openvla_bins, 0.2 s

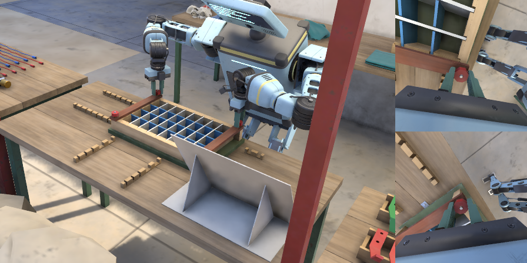R -188 -186 2017, -6 85 52, 84 -24 49, 29. L 173 -38 1806, -5 86 51, 54 -41 74, 29. Base. Camera 960, 5 -86 -51

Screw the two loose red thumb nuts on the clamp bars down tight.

128 128 128 128 128 128 0 128 128 128 128 128 128 0 128 128 128
